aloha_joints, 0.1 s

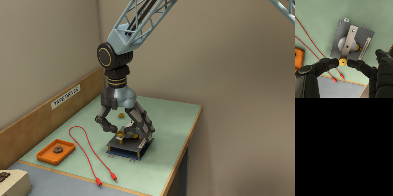R joints -29 45 -34 102 34 44 144, 729 42 84, 0 -1 -100, -98 -22 1, 20, tips 0 -25 158, 30 101 174, 0 18 161, -30 100 174. Torso joints 549. Camera 361 792 610, 31 -85 -43, -94 -33 -2
[-0.502, 0.786, -0.601, 1.780, 0.598, 0.771, 2.517, 0.13, 0.000, -0.025, 0.158, 0.030, 0.101, 0.174, 0.000, 0.018, 0.161, -0.030, 0.100, 0.174, 0.549]

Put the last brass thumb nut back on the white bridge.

[-0.505, 0.771, -0.608, 1.779, 0.585, 0.785, 2.511, 0.19, 0.000, -0.029, 0.158, 0.030, 0.116, 0.164, 0.000, 0.024, 0.161, -0.030, 0.116, 0.163, 0.549]
